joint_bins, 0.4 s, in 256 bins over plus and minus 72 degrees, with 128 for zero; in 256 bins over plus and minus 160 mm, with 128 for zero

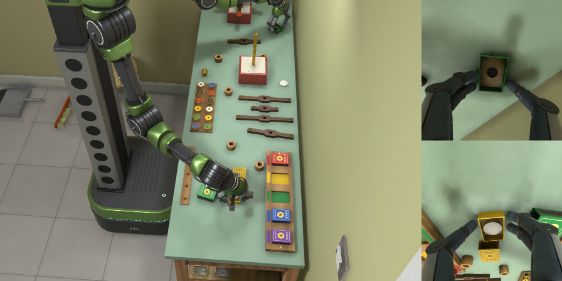R joints 40 10 87 35 -75 142, 497 -458 782, 0 24 -97, -100 0 0, 50, tips 0 -34 146, 12 34 146, -12 33 146. L joints 28 41 41 -10 -43 -163, 671 554 781, 0 0 -100, 77 64 0, 52, tips 0 35 145, 12 -34 147, -12 -34 147. Torso joints 610. Base. Camera 483 -1399 2259, -5 63 -77, 100 7 0

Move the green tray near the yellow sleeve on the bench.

128 128 128 128 128 128 73 128 131 128 128 122 128 128 124 128 128 128 128 128 128 128 102 128 131 128 128 126 128 128 126 128 128 128 128 128
